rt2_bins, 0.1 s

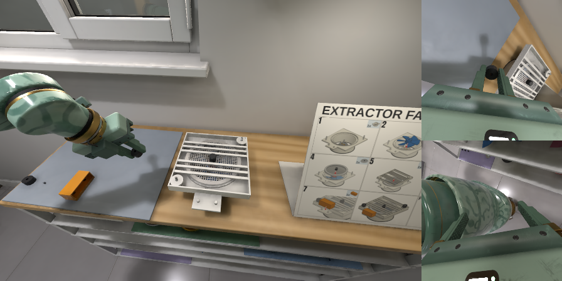R 140 -222 561, 19 52 -84, 61 -73 -31, 110. L 458 248 934, 39 -23 -89, 35 -86 37, 26. Base. Head 7 44. Camera 205 11 1247, 71 9 -70, 13 -99 0

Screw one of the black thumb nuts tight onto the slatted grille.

0 128 128 128 128 128 128 0 123 115 128 134 140 124 255 128 128 128 128 128
